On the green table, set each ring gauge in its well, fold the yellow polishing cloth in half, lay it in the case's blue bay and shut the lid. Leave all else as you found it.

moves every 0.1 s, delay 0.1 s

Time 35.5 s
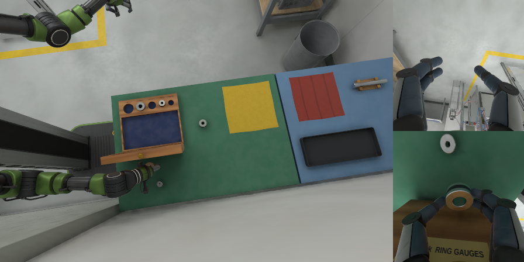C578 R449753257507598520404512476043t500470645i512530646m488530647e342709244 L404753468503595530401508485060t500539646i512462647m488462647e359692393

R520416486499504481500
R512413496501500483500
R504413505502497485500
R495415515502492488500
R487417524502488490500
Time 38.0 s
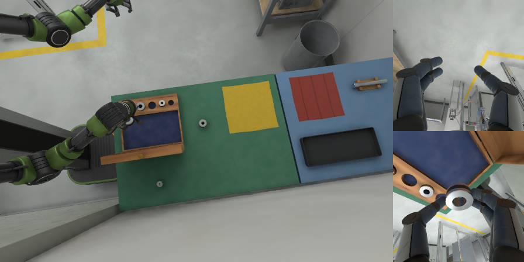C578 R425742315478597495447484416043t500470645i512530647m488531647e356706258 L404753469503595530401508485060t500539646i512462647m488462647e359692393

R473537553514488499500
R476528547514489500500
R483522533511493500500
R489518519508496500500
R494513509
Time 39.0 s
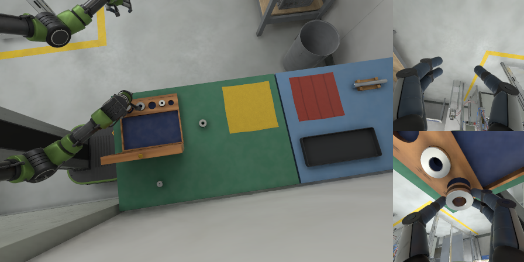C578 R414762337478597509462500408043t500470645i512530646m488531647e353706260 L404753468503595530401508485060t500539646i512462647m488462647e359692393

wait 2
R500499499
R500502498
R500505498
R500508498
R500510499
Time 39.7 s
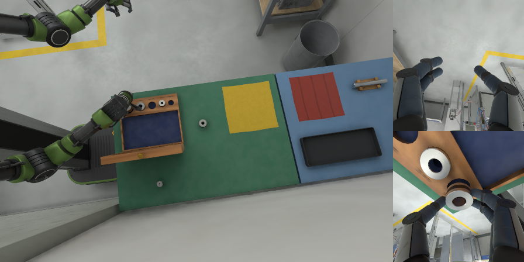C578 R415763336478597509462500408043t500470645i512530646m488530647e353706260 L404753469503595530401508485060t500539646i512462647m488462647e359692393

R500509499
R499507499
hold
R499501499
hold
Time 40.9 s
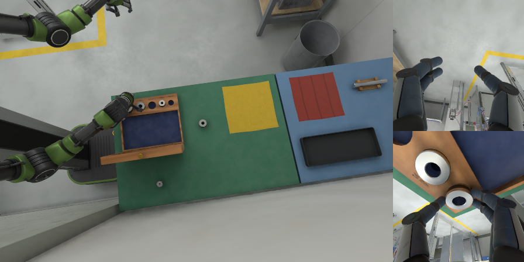C578 R415767336478597509462500408046t500469645i512531647m488532647e353706260 L404753469503595530401508485060t500539646i512462647m488462647e359692393

Rt500494500i500505500m500505500
Ri500506500
Ri500506500
Ri500506500
hold
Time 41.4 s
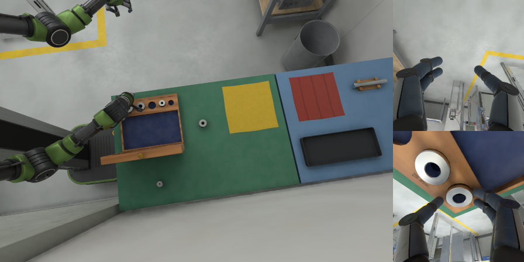C578 R415767336478597509462500408057t500463645i512536646m488537647e353706260 L404753469503595530401508485060t500539646i512462647m488462647e359692393

hold
hold
R499498499i500502501
R499494499i500501501
R498486498501500500500
R497474496502501499500i500498500
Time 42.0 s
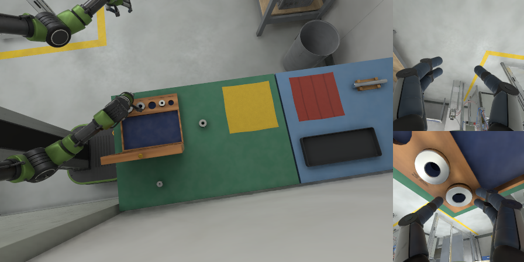C578 R415767336478597509462500408059t500462645i512540647m488537647e353706260 L404753469503595530401508485060t500539646i512462647m488462647e359692393

R493462489504501497500t500505501i500495500m500495500
R486451480508502495500
R479444469511501492500t500505500i500495500m500495500
R475439457514498490500i500495500m500497500
R474437446514494487500t500505499i500496499m500496499
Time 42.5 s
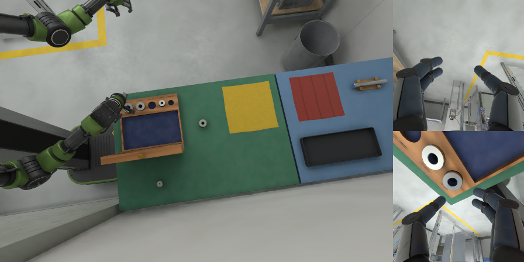C578 R411750330484597518461511409049t500467646i512535647m488533647e346708254 L404753469503595530401507485060t500539646i512462647m488462647e359692393

R476438438513490484500t500501500i500497500m500499500
R479441431510486482500
R483446426506482479500t500498500
R486454421501481478500
R488464416495483479500
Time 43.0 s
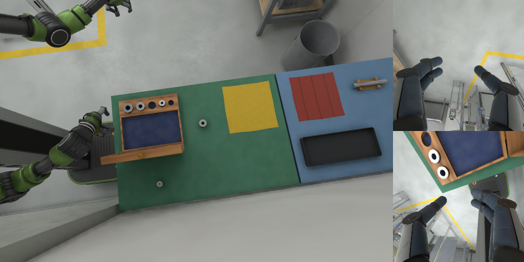C578 R403727305503595531481531407046t500468645i512531647m488531647e325709240 L404753468503595530401508485060t500539646i512462647m488462647e359692393

R490476413489488485500
R490488412483496492500
R490498414478506501500
R489504417475516508500
R489507424475525514500
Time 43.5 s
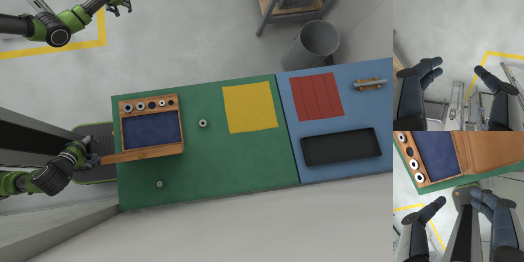C578 R400720272514598515492516402046t500468645i512531647m488531647e313707243 L404753469503595530401508485060t500539646i512462647m488462647e359692393

R490508432476532516500
R493508442478537515500
R496507450480540513500
R502507457482542510500
R509508463484543507500
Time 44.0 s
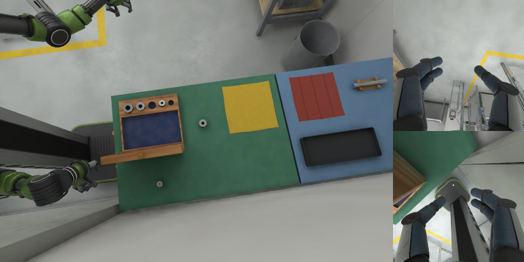C578 R396723247494599484450483415046t500468645i512531647m488531647e315708246 L404753469503595530401508485060t500539646i512462647m488462647e359692393

R520512469486543502500
R533517474487542497500
R548523480489535493500
R562530486491526489500
R571536493494515487500
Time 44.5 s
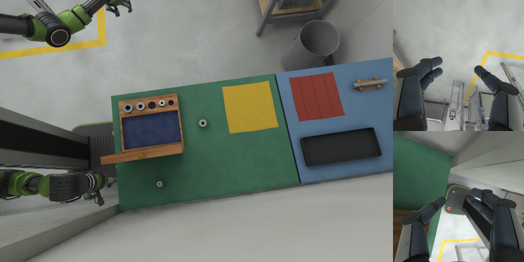C578 R407729236481595475414472457046t500468645i512531647m488531647e324709245 L404753468503595530401508485060t500539646i512462647m488462647e359692393

R576542499497504486500
R577546504500493486500
R576549508503486486500
R573550510505482486500
R568549511506480486500
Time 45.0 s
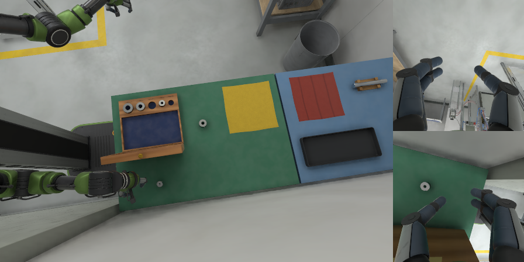C578 R437746237497596473411485457046t500468645i512531647m488531647e337709244 L404753469503595530401508485060t500539646i512462647m488462647e359692393

R557542510506482488500
R541531507505486491500
R525519504503491493500
R513510502
hold
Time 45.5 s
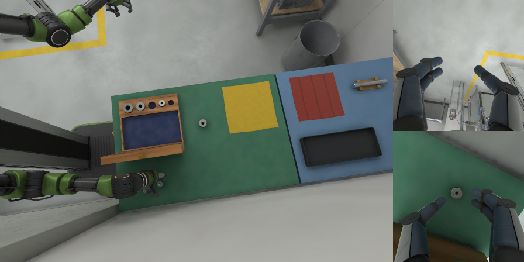C578 R456760240513597480420499440046t500468645i512531647m488531647e347708244 L404753468503595530401508485060t500539646i512462647m488462647e359692393

hold
hold
hold
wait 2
R499505499
R499511499t500504500i500495500m500495500
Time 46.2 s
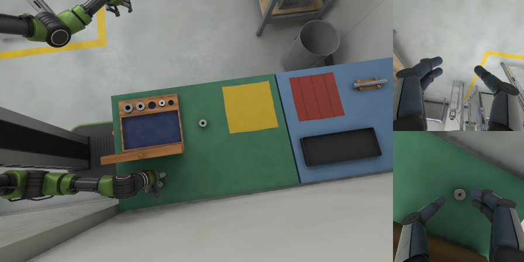C578 R457760240515597480421500439046t500468645i512531647m488531647e348708244 L404753468503595530401508485060t500539646i512462647m488462647e359692393

R498520499t500505500m500494500
R499526499t500505500i500494500m500494500
R499526498t500505500i500494500m500494500
R499521498t500505500i500494500m500494500
R499513499t500505500i500494500m500494500
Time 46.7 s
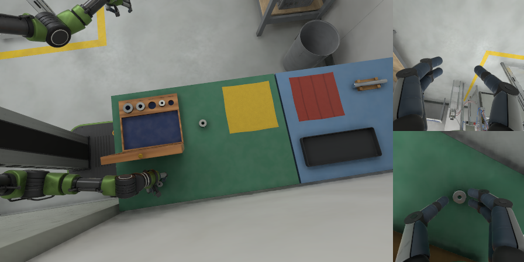C578 R457768240515597480421500439034t500473645i512525647m488525647e348708244 L404753468503595530401508485060t500539646i512462647m488462647e359692393

Rt500505500i500494500m500494500
Rt500505500i500494500m500494500
Rt500505500i500494499m500494499
Rt500501500i500498499m500498499
Rt500507498i500494498m500494498
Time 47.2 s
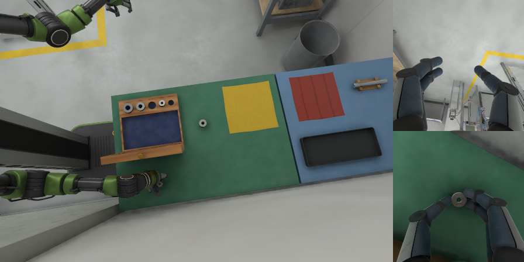C578 R457771240515597480421500439021t500480646i512518647m488518647e348708244 L404753468503595530401508485060t500539646i512462647m488462647e359692393

Rt500513495i500489496m500489496
Rt500518492i500485494m500485494
hold
Ri500485494m500484494
hold
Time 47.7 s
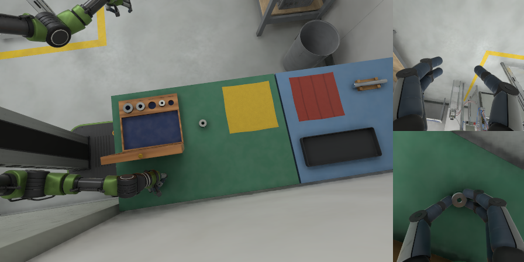C578 R457771240515597480421500439018t500482644i512517646m488517647e348708244 L404753468503595530401508485060t500539646i512462647m488462647e359692393

R499495499
R499489498
R497477495498499498500
R493465490495497496500
R488452480488495491500
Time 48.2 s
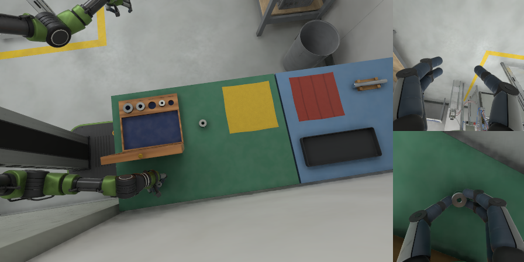C578 R457767240516597480421500439018t500482644i512517646m488517647e348708244 L404753468503595530401507485060t500539646i512462647m488462647e359692393

R483442471482493487500
R483432467479492484500
R488425468477491484500
R500420476479491486500
R512419487482491490500
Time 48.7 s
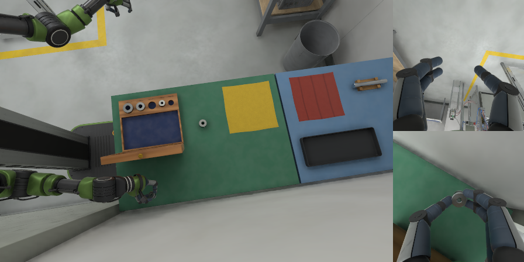C578 R452743229536584460428498431018t500482644i512517646m488517647e335709244 L404753468503595530401508485060t500539646i512462647m488462647e359692393

R525421501488492495500
R535425515493493499500
R541431530499494503500
R542437543503495506500
R538443555506495509500
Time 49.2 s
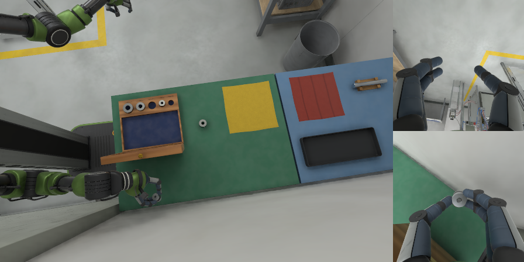C578 R464713232544577454435492424018t500482644i512517646m488517647e348708244 L404753468503595530401508485060t500539646i512462647m488462647e359692393

R532448564507495511500
R523454572508495513500
R515460577508494514500
R505468582508493514500
R496478584508493514500
